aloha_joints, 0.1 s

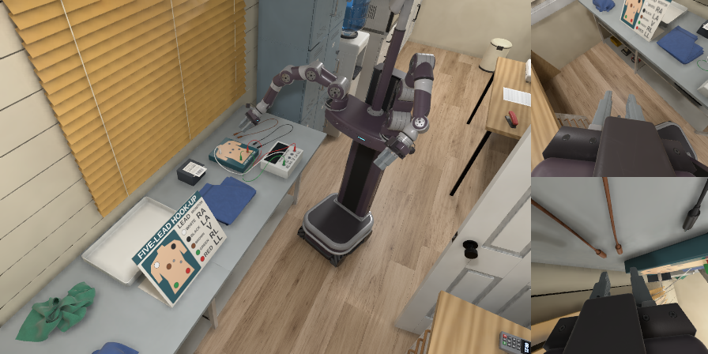R joints 71 70 31 57 103 41 27, 365 -647 850, 74 -20 -64, 24 97 -3, 38. L joints 40 -3 9 122 65 41 -121, 429 324 1256, 70 -18 -69, -45 -86 -24, 28. Torso joints 816. Base. Camera 1555 780 2253, -50 -50 -70, -73 68 4
[0.698, -0.055, 0.164, 2.135, 1.138, 0.710, -2.118, 0.30, 1.244, 1.220, 0.533, 0.995, 1.803, 0.715, 0.465, 0.40, 0.816, 0.000, 0.000, 0.000]

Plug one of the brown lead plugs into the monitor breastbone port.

[0.699, -0.055, 0.165, 2.135, 1.139, 0.709, -2.120, 0.30, 1.240, 1.308, 0.512, 0.931, 1.822, 0.713, 0.484, 0.40, 0.816, 0.000, 0.000, 0.000]
